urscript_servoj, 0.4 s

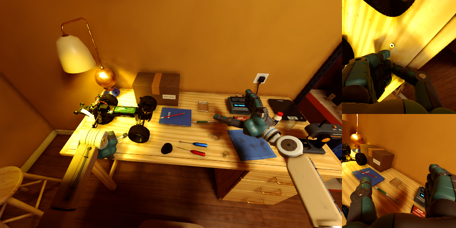R joints 3 28 100 81 -29 22, 627 -262 222, 87 48 -13, 49 -82 27, 156, tips 0 -96 181, 43 93 184, 14 93 184, -14 93 184, -43 93 184. L joints 1 16 107 2 -87 37, 468 377 12, 34 22 -92, -76 -52 -40, 4, tips 0 -5 170, 43 -35 185, 14 -35 185, -14 -35 185, -43 -35 185. Torso joints 544. Camera 101 6 695, 70 6 -71, 8 -100 0
servoj([0.0450, 0.4811, 1.7505, 1.4079, -0.5128, 0.3831]) # right
rq_move(0) # right
set_thumb([0.000, -0.096, 0.181]) # right
set_index([0.043, 0.093, 0.184]) # right
set_middle([0.014, 0.093, 0.184]) # right
set_ring([-0.014, 0.093, 0.184]) # right
set_little([-0.043, 0.093, 0.184]) # right
servoj([0.0096, 0.2748, 1.8616, 0.0387, -1.5135, 0.6531]) # left
rq_move(248) # left
set_thumb([0.000, -0.005, 0.170]) # left
set_index([0.043, -0.035, 0.185]) # left
set_middle([0.014, -0.035, 0.185]) # left
set_ring([-0.014, -0.035, 0.185]) # left
set_little([-0.043, -0.035, 0.185]) # left
set_torso([0.544])

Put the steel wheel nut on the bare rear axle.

rq_move(255) # left
set_thumb([0.000, -0.005, 0.171]) # left
set_index([0.043, -0.026, 0.184]) # left
set_middle([0.014, -0.026, 0.184]) # left
set_ring([-0.014, -0.026, 0.184]) # left
set_little([-0.043, -0.026, 0.184]) # left
